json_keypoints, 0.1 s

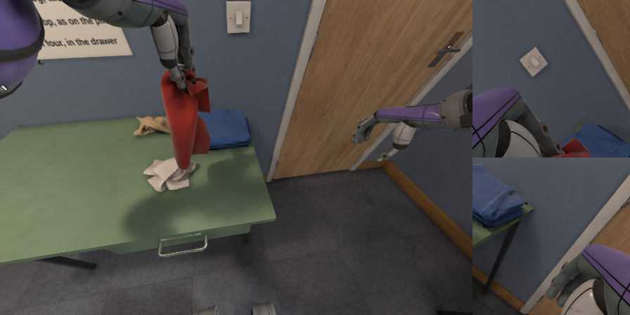R 405 -378 968, -1 7 -100, 99 10 0, 51, tips 15 14 124, 21 80 126, 4 80 126, -13 80 121. L 482 30 1133, 24 -9 -97, -91 33 -26, 4, tips 11 -31 125, 23 -48 125, 4 -52 127, -13 -48 122. Base. Head -9 49. Camera 182 -12 1246, 65 -10 -75, -15 -99 0
{"right": {"points": [405.5, -386.7, 1087.6, 369.6, -381.5, 967.9, 439.9, -374.3, 967.9], "thumb": [14.9, 14.0, 124.5], "index": [20.6, 79.8, 125.5], "middle": [3.8, 79.6, 125.7], "ring": [-12.7, 80.0, 121.3]}, "left": {"points": [452.6, 40.8, 1248.7, 470.9, 34.3, 1129.6, 492.9, 26.3, 1135.9], "thumb": [10.8, -30.7, 125.4], "index": [22.7, -47.8, 124.8], "middle": [3.6, -52.3, 126.6], "ring": [-13.0, -48.5, 122.5]}, "base": [0.0, 0.0, 0.000], "head": [-0.152, 0.851]}

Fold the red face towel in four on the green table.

{"right": {"points": [405.5, -386.4, 1087.7, 369.5, -381.3, 968.0, 439.8, -374.1, 968.0], "thumb": [14.9, 14.1, 124.5], "ring": [-12.9, 79.6, 121.1]}, "left": {"points": [452.5, 41.1, 1248.7, 472.8, 33.9, 1130.3, 490.9, 27.3, 1135.5], "thumb": [16.9, -54.9, 117.9], "index": [20.1, -37.8, 121.1], "middle": [4.8, -43.8, 122.2], "ring": [-12.6, -47.5, 121.2]}, "base": [0.0, 11.9, 0.000]}
